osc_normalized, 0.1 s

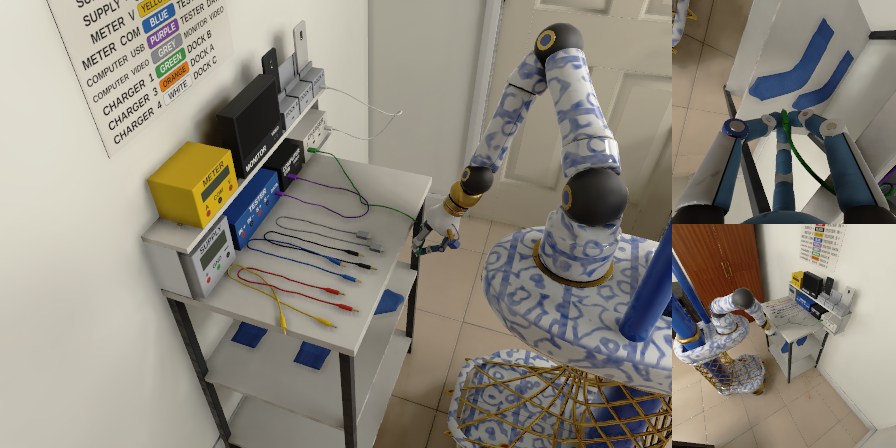R 405 -86 739, 44 20 -88, 90 -5 44, 2, tips 0 -9 146, 10 6 146, -6 3 146. Base. Camera 180 912 1749, 31 -67 -67, -92 -38 -4

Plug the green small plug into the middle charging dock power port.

[-0.020, -0.009, 0.101, -0.002, 0.000, 0.012, 0.79, 0.000, 0.000, 0.000, 0.000, 0.000, 0.000, 0.000, 0.000, 0.000, 0.000, 0.000, 0.000]
